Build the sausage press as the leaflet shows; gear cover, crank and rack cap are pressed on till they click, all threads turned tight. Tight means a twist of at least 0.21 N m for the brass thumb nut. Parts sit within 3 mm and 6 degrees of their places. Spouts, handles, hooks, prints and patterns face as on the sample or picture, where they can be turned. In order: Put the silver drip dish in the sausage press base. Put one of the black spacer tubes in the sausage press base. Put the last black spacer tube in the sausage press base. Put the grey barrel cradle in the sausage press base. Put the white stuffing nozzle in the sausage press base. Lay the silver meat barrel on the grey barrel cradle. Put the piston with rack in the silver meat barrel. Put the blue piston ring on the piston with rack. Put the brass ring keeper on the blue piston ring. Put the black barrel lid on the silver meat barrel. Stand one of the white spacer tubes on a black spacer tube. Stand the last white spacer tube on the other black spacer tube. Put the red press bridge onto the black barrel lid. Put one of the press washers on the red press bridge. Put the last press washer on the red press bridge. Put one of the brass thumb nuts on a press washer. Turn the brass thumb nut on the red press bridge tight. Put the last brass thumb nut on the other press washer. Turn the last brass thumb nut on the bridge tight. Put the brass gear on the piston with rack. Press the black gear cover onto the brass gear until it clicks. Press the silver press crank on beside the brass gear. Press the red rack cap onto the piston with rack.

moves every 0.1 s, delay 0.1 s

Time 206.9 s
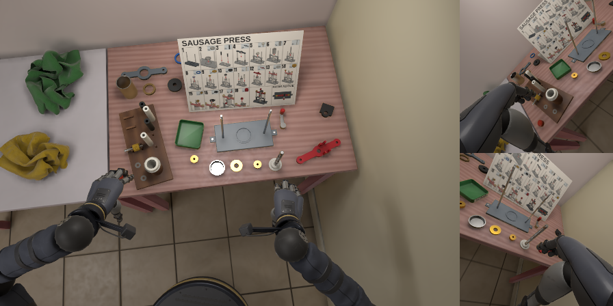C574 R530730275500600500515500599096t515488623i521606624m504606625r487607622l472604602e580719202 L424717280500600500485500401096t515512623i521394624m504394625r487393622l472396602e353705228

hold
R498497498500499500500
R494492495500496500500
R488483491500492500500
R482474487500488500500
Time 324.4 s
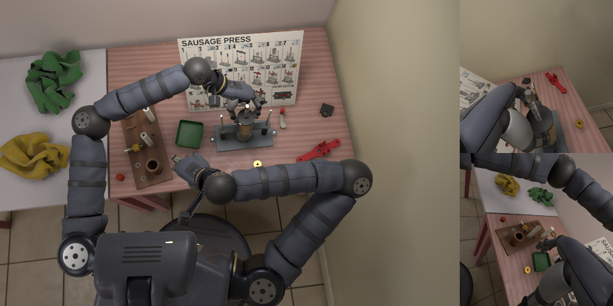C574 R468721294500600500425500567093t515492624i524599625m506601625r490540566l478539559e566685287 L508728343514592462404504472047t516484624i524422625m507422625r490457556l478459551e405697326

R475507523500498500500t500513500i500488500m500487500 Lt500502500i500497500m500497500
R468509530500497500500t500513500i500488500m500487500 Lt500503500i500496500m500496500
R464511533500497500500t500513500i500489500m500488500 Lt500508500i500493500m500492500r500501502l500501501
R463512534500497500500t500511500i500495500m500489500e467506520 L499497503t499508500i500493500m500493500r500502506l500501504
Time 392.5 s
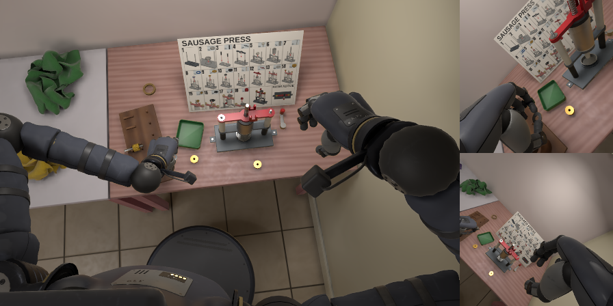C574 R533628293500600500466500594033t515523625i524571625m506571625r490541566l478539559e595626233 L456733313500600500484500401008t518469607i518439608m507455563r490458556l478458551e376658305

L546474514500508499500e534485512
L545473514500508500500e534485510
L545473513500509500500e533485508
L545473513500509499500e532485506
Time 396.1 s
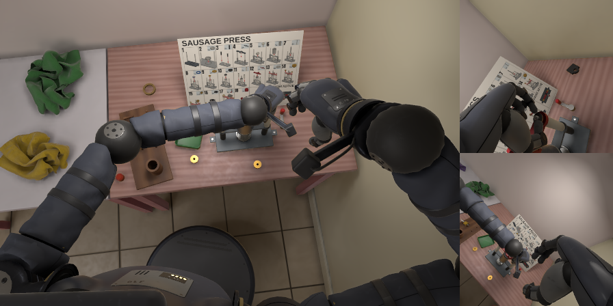C574 R528629301500600500461500592048t515516625i524579625m506579625r490541566l478539559e593625238 L527724345500600501445500417009t518470607i518438608m507455563r490458556l478458551e436663303

R472507544500491500500 L499499500t499507500i499491500m500501505r500503503
R472506545501491500500 L499492499m500502507r500501506l500501504
R472506544501491500500e476496535 L497484499m500501507r500501504l501501503
R471507544501491500500 L489476497m500500506r500500503l501501506
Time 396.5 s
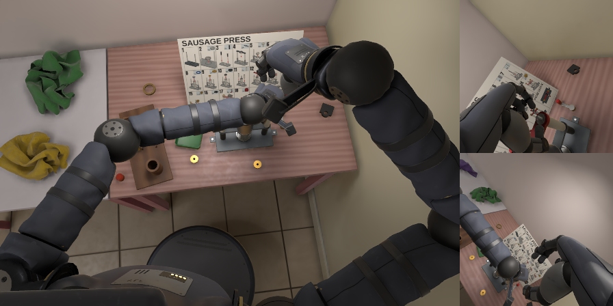C574 R517632320500600499449500586049t515515625i524579625m506579625r490541566l478539559e585624255 L527722345500600501444500417020t517478607i517429608m507457569r490460560l478460553e436663303

R471507544501491500500 L479469496r500500502
R470510543501490500500 L470464494r500500502l500501504
R469514542501490500500 L462464493500501500500r500500502l500500502e456482513
R469520538500491500500 L455475493m500500501r500500502e452484511
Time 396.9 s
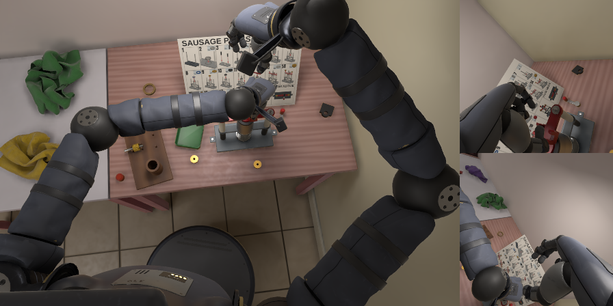C574 R505636339500600499437500578049t515515625i524579625m506579625r490541566l478539559e573623270 L517709343500600501444501417021t517478607i517429608m507456574r490460563l478461558e426658308

R470525534500491500500 L449488493r500500502
R471532528501490500500 L446502494499501500500r500500502
R473538521501491500500 L445510495
R476544512501492500500e487520511 L446515495499501501500e447505493
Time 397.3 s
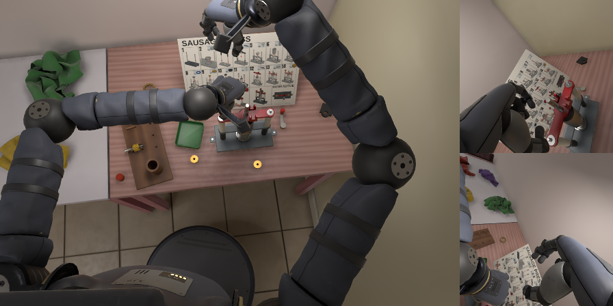C574 R491650354500600499426501567049t515515625i524579625m506579625r490541566l478539559e557630283 L492706341500600501443501418021t517478607i517429608m507456574r490460566l478461559e397655310

R479547505501493501500e493522506 L447515494e448503489
R483549497501494501500e499525503 L448517494499501500500e451504486
R486550491500495500500e503526500 L449520495
R488550486500496500500 L449522496500501500500
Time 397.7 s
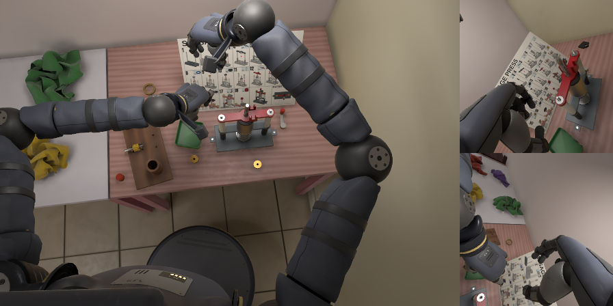C574 R483671354500600500420500560049t515515625i524579625m506579625r490541566l478539559e556640285 L470714339500600501442501418021t517478607i517429608m507456574r490460566l478461559e376657305

R489549484500496500500 L450524496
R491549482500496500500 L451525496499501501500
R492549482500497500500 L452527496
R492549482500497500500e505523494 L452528496500501500500e466501474
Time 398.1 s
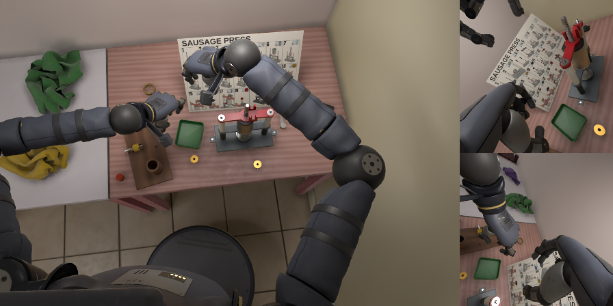C574 R479690348500600500417501556049t515515625i524579625m506579625r490541566l478539559e558649283 L451723338500600500441500419021t517478607i517429608m507456574r490460566l478461559e362660297

R491549482500496501500e503522494 L453528496500501500500
R490549482500496500500 L453528497500501500500
R490550482500497500500 L454528497500501500500
R491549483500497500500 L460524497500501500500
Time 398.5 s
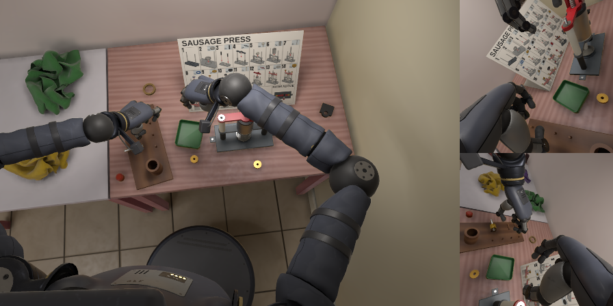C574 R475711340500600500414500552049t515515625i524579625m506579625r490541566l478539559e559659281 L431735337500600500440500420021t517478607i517429608m507456574r490460566l478461559e349660286

R491549483500497500500 L468519497
R491549483500496500500 L478514498
R491549482500496500500e494523494 L486509499
R491549482500497500500e493522494 L493504500
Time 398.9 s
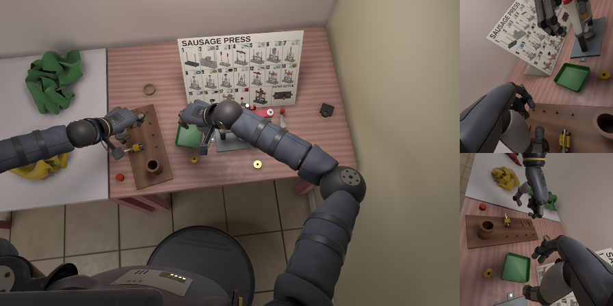C574 R470735332500600500411501546049t515515625i524579625m506579625r490541566l478539559e556673277 L418743336500600500440500420021t517478607i517429608m507456574r490460566l478461559e342660278

R491549483500497500500e491523493
R491548483500497501500e490524492
R492546483500497501500e489523492
R493540485501497500500
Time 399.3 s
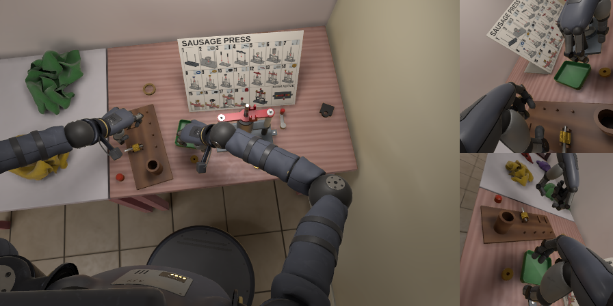C574 R467753326500600499410500543049t515515625i524579625m506579625r490541566l478539559e553680275 L418743336500600500440500420021t517478607i517429608m507456574r490460566l478461559e341660278

R494533488501497500500
R496523492
R497514495
R498506498
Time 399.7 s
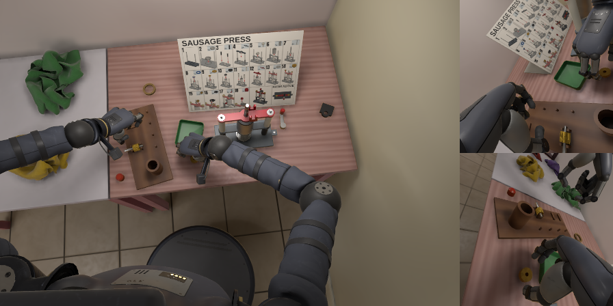C574 R464765321500600500408500540049t515515625i524579625m506579625r490541566l478539559e549688273 L418743336500600500440500420021t517478607i517429608m507456574r490460566l478461559e341660278

hold
hold
hold
R501506500t500508500i500495500m500495500
R501512501
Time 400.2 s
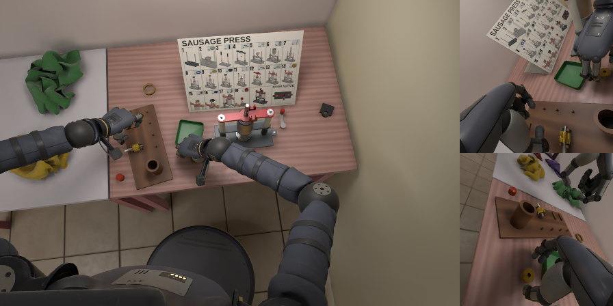C574 R464767321500600500408500540048t515515625i524579625m506579625r490541566l478539559e548689272 L418743336500600500440500420021t517478607i517429608m507456574r490460566l478461559e341660278

R501514501i500495500m500495500
R501511501t500505500i500495500m500495500
R500506499t500505500i500495500m500495500
Ri500495500m500495500
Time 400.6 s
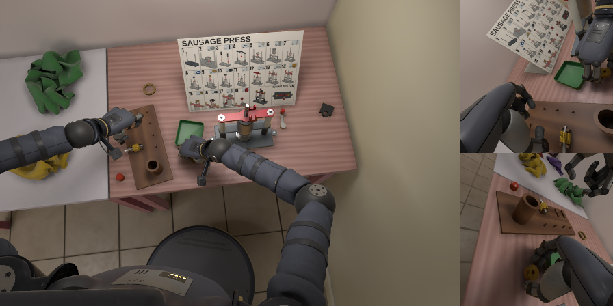C574 R464772321500600500408500540035t515523625i524573625m506573625r490541566l478539559e546691272 L418743336500600500440500420021t517478607i517429608m507456574r490460566l478461559e341660278

Rt500505500i500495500m500495500
R500500500t500505500i500495500m500495500
Rt500505500i500495500m500495500
Rt500500499i500495500m500499500
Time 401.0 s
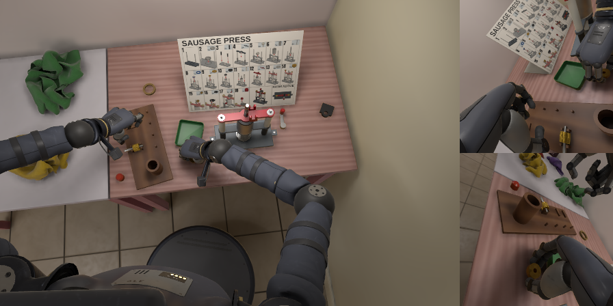C574 R464772321500600500408500540023t515528625i524566626m506566626r490541566l478539559e546691271 L418743336500600500440500420021t517478607i517429608m507456574r490460566l478461559e341660278

Rt501508497i499497499m500496498
Rt501516495i499494498m500493497r500500497l501500498
Rt502523493i498492497m500491496
Rr500500497l501501497
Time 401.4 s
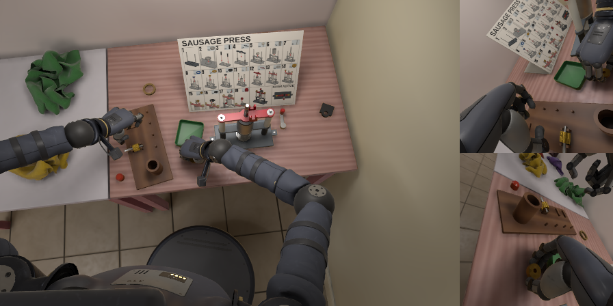C574 R464772321500600500408500540020t515530624i524565625m506565625r490541564l479539558e546691271 L418743336500600500440500420021t517478607i517429608m507456574r490460566l478461559e341660278

Rt502520494i498491497r500500497l501500497
R500498500l501500498
R501493501500499500500r500500497l500500498
R502486502
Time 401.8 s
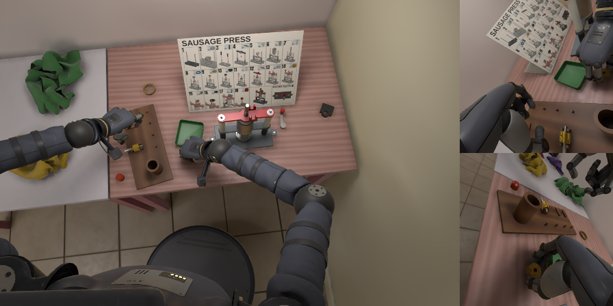C574 R464772321500600500408500540019t515530624i524565625m506565625r490540561l479539555e546691271 L418743336500600500440500420021t517478607i517429608m507456574r490460566l478461559e341660278

R505476504500498500500r500500497l500500498
R509467507500497500500
R513458511500496500500r500501498l500501498e516475509
R515453512500495500500e517472509
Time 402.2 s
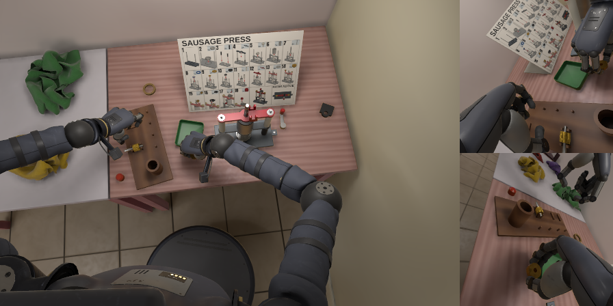C574 R466763323500600500407500538019t515530624i524565625m506565625r490540558l479539553e550686273 L418743336500600500440500420021t517478607i517429608m507456574r490460566l478461559e341660278

R515451513499494500500e516473507
R515452512499495500500t501519493r499501499l500501499e514475506
R515452512500495500500
R515452512500495500500
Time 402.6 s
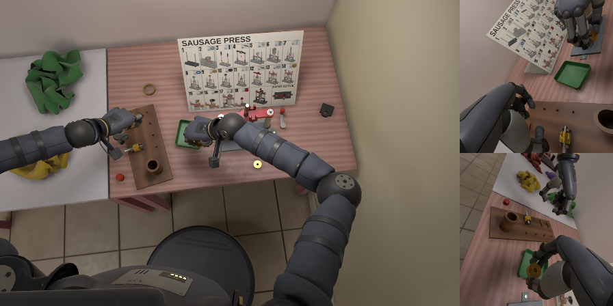C574 R474740329500600500405500530019t515531624i524565625m506565625r490542557l478541552e559672276 L418743336500600500440500420021t517478607i517429608m507456574r490460566l478461559e341660278

R515452513499495500500t501519494r500501499
R515453513499495500500
R514456512500495499500
R514462511500495499500e503481504
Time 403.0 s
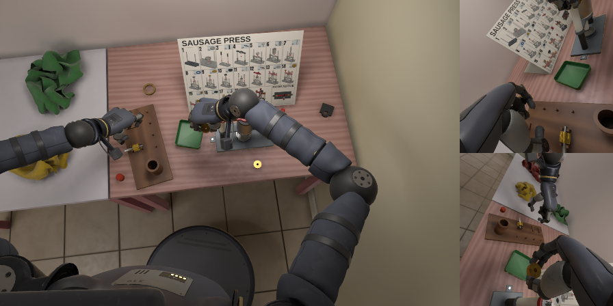C574 R480719334500600500403500522019t515530624i524565625m506565625r490542556l478541551e562664278 L418743336500600500440500420021t517478607i517429608m507456574r490460566l478461559e341660278

R516474513500496500500e502485503
R519485516500497500500
R516494514500498500500
R511498510500498500500
